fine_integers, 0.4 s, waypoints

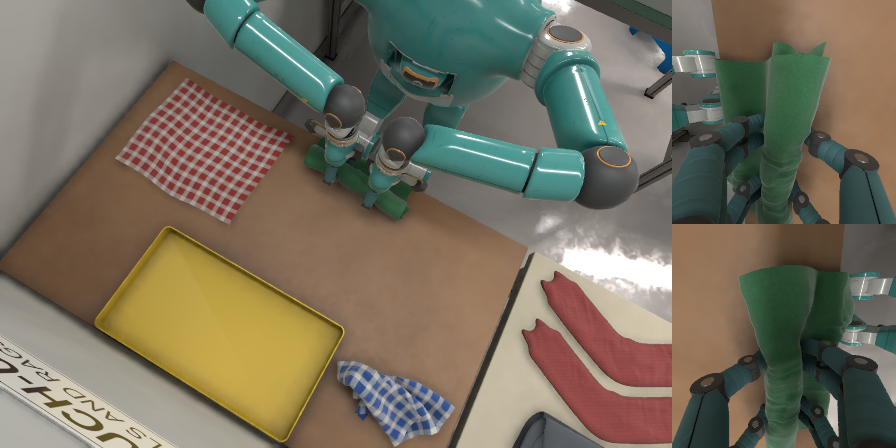R 433 -42 821, -1 5 -100, -100 1 1, 30, tips 0 -23 145, 12 24 146, -12 23 146. L 440 48 821, 1 -5 -100, 100 0 1, 35, tips 0 24 145, 12 -26 146, -12 -28 147. Base. Camera 823 101 1669, -31 -10 -95, -49 87 7
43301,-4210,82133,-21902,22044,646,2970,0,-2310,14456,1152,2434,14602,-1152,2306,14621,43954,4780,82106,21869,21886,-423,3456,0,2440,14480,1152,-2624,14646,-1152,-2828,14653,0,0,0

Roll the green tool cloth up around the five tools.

43498,-4260,82129,-21922,22022,633,1401,0,-1892,14328,1152,2063,14544,-1152,2068,14552,44168,4824,82197,21874,21902,-422,1889,0,1959,14389,1152,-2201,14562,-1151,-2221,14568,14,0,0
